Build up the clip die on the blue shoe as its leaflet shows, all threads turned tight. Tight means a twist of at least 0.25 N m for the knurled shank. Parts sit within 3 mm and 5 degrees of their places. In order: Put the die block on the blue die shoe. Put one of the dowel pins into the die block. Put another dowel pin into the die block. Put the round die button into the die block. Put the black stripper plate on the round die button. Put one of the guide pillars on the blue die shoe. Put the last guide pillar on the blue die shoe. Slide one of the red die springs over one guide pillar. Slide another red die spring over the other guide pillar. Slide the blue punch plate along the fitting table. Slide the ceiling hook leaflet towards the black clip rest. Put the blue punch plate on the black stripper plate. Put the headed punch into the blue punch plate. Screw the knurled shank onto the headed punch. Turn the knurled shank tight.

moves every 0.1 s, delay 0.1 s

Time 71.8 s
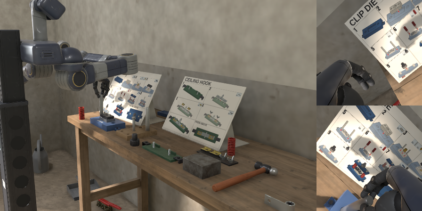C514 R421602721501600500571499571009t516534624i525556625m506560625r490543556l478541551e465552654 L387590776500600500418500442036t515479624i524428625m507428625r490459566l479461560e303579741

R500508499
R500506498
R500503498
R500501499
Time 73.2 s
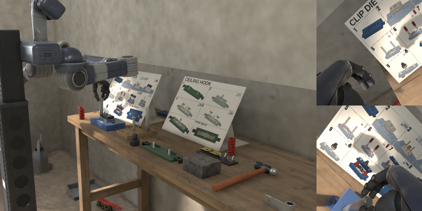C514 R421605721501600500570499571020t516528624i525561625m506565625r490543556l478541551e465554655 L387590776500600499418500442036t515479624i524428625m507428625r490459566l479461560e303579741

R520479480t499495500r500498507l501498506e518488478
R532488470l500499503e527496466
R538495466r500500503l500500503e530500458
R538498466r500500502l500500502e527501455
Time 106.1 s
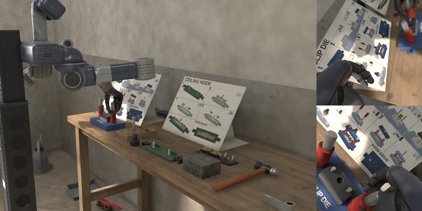C514 R440615692499600500557501582035t514522624i524572626m506572625r490542556l478542551e485553619 L387590776500600500403500526046t515484624i524423625m506423625r490460566l479461560e312580748

R500459499501501500500r500500504e498480495
R502454498501502501500l501498505e498479491
R511454496501504503500t500498500r500500502l501498503e499482483
R521458494501506504500r500500502l501499503e502489475
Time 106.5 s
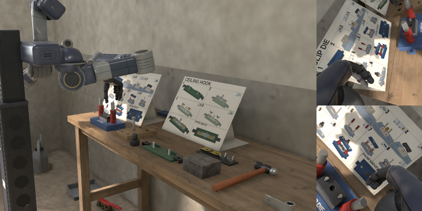C514 R441598692499600501558500581067t515506624i524588626m507588625r490541562l478540556e484544616 L387590776500600500403500526046t515484624i524423625m506423625r490460566l479461560e312580748

R531464492502507505500r500500502e503497469
R538471491503508505500r500500502e503502466
R543478490503509505500r500500502l500500501e502505466
R545483489503509505500e501508468
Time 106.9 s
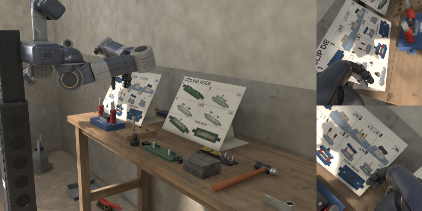C514 R454582689492600504567502575068t515505624i524588626m507588625r490541564l479539559e485541603 L387590776500600500403500526046t515484624i524423625m506423625r490460566l479461560e312580748

R546485488503509505500e500510472
R546485488503509505500e499509476
R546485489504509505500e498508479
R546486489504510505500e498507483
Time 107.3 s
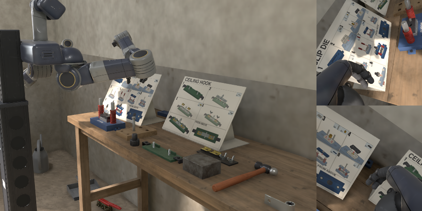C514 R474575685485598510576505565068t515505624i524588626m507588625r490541565l478539560e485545590 L387590776500600500403500526046t515484624i524423625m506423625r490460566l479461560e312580748

R546486488504510505500e498505486
R546485488504509504500
R546486488504509504500
R545486488504509504500
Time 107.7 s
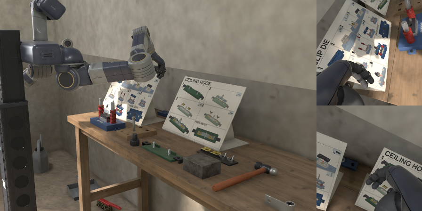C514 R495568681479596519584508554068t515505624i524588626m507588625r490541565l478539560e484547584 L387590776500600500403500526046t515484624i524423625m506423625r490460566l479461560e312580748

R545485488504508503500
R544486489504507503500e500497502
R537488491504506502500
R527491493503505501500
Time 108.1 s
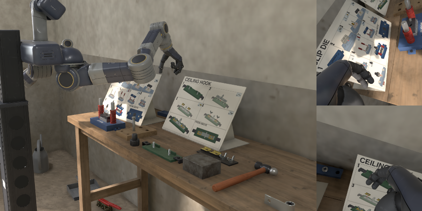C514 R515562677476593527589511544068t515505624i524588626m507588625r490541565l478539560e484548583 L387590776500600500403500526046t515484624i524423625m506423625r490460566l479461560e312580748

R514495496
hold
R499499499
R499499499
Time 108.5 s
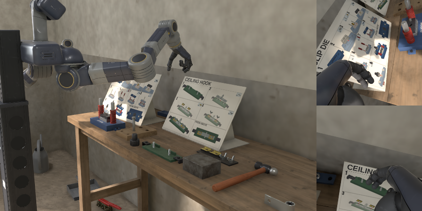C514 R523560675476592530591511540068t515505624i524588626m507588625r490541565l478539560e484547584 L387590776500600500403500526046t515484624i524423625m506423625r490460566l479461560e312580748

hold
Re502508504
Re505516511
Re505519513
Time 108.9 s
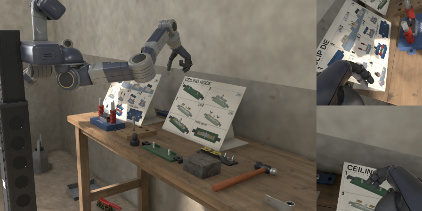C514 R523559675476592531591510540068t515505624i524588626m507588625r490541565l478539560e485549585 L387590776500600500403500526046t515484624i524423625m506423625r490460566l479461560e312580748

Re504515512
hold
hold
hold
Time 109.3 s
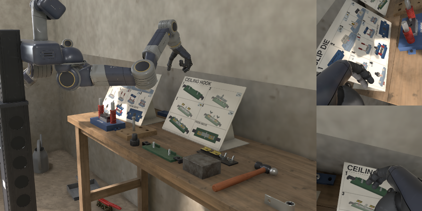C514 R523560675476592531591510540068t515505624i524588626m507588625r490541565l478539560e486555589 L387590776500600500403500526046t515484624i524423625m506423625r490460566l479461560e312580747

hold
hold
B500500503
B500500514
B500500531
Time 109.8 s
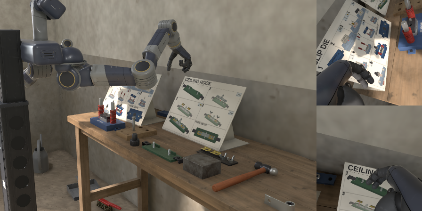C514 R522560676476592530591511541068t515505624i524588626m507588625r490541565l478539560e486555589 L386590776500600500403500525046t515484624i524423625m506423625r490460566l479461560e312580747

B500500547
B500500557
B500500560
B500500557
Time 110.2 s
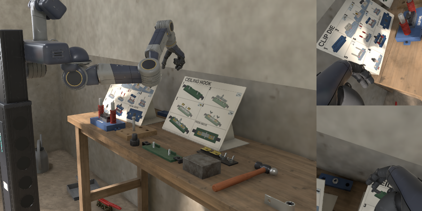C514 R514560699472592526584510554068t515505624i524588626m507588625r490541565l478539560e491555605 L364590778499600500401499510046t515484624i524423625m506423625r490460566l479461560e297580739

B500500546
B500500531
hold
hold
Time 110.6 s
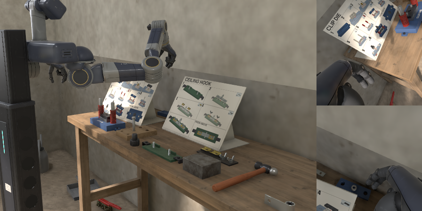C514 R504560717469592522576510564068t515505624i524588626m507588625r490541565l478539560e494555623 L346590777500600500400500498046t515484624i524423625m506423625r490460566l479461560e283580728

hold
hold
hold
hold
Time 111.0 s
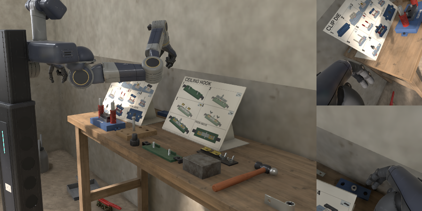C514 R505560717469592523577511563068t515505624i524588626m506588625r490541565l478539560e494555623 L347590777500600500400500498046t515484624i524423625m506423625r490460566l479461560e283580728

R505502507
R512506515499500501500
R518511523
R521516529499500501500
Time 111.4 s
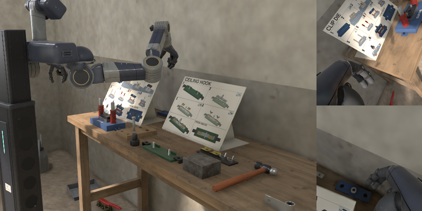C514 R508562722468592522576512563068t515505624i524588626m506588625r490541565l478539560e493554627 L347590777500600500400500498046t515484624i524423625m506423625r490460566l479461560e283580728

R519521529499500502500
R517526527499500502500
R513532523499501501500e493505521
R509537518499501501500e494511516
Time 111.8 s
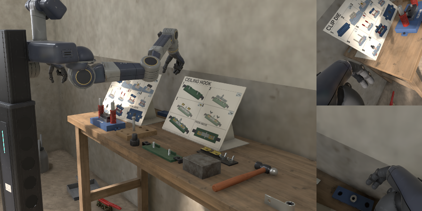C514 R516572735465591519576516563068t515505624i524588626m507588625r490541565l478539560e490555640 L347590777500600500400500498046t515484624i524423625m506423625r490460566l479461560e283580728

R504539513499500502500e494515513
R500540509498500502500
R498536505498500502500
R497532503
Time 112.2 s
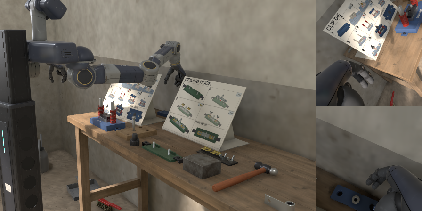C514 R518590740462591516575520563068t515505624i524588626m506588625r490541565l478539560e488561646 L347590777500600500400500498046t515484624i524423625m506423625r490460566l479461560e283580728

R497530503499501501500
R497529502
R497528502500500501500
R498527502
